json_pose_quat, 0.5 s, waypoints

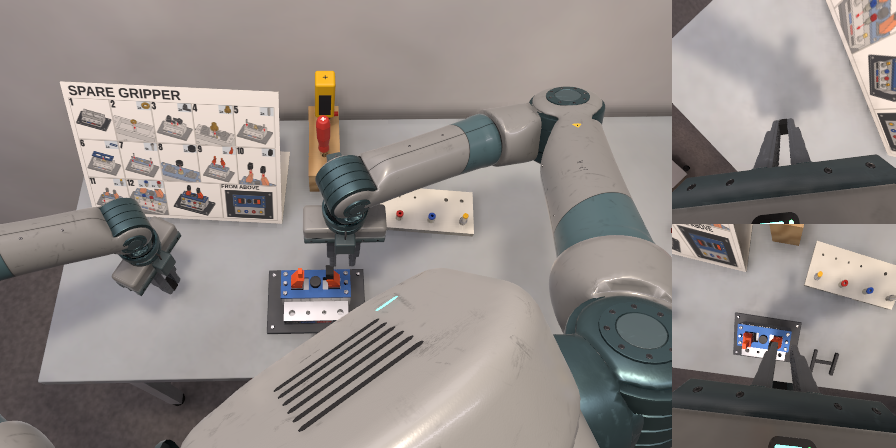R 420 -99 161, 0 0 -100, -29 -96 0, 23. L 517 230 55, 0 0 -100, 73 -68 0, 14. Base. Camera 72 36 1053, 42 -15 -90, -31 -95 1
{"right": {"position": [0.420, -0.099, 0.161], "rotation": [0.000, -0.989, 0.145, -0.002], "gripper": 0.023}, "left": {"position": [0.517, 0.230, 0.055], "rotation": [0.001, 0.917, 0.399, 0.001], "gripper": 0.014}, "base": [0.000, 0.000, 0.000]}

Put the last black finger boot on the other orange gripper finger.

{"right": {"position": [0.454, -0.286, 0.120], "rotation": [0.000, -0.989, 0.145, -0.001]}, "left": {"position": [0.468, 0.086, 0.129], "rotation": [-0.001, 0.996, 0.092, 0.000], "gripper": 0.008}}
